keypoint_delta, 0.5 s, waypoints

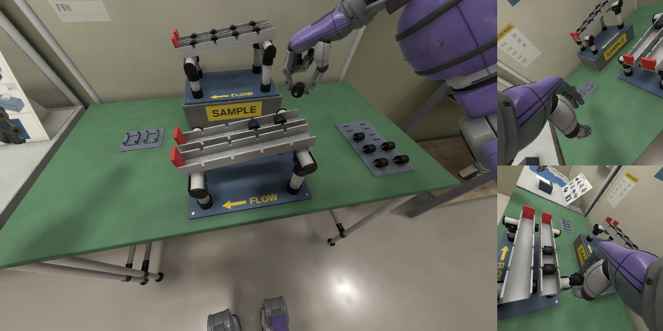R 116 191 380, 1 100 0, -91 0 42, 13, tips 15 26 124, 15 65 126, 7 45 64, -10 42 56. L -385 180 168, 0 100 0, -10 0 -100, 46, tips 15 -16 124, 24 -77 125, 7 -77 126, -10 -40 66. Base. Head -11 52. Camera 1277, 0 79 61, 100 0 0

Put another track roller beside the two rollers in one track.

R351521434487501516508501483t501513497i502486495m500500500r500500500 L500500500499500496500500505t500500500i500501500m500501500r500500500 B500500500 E500500
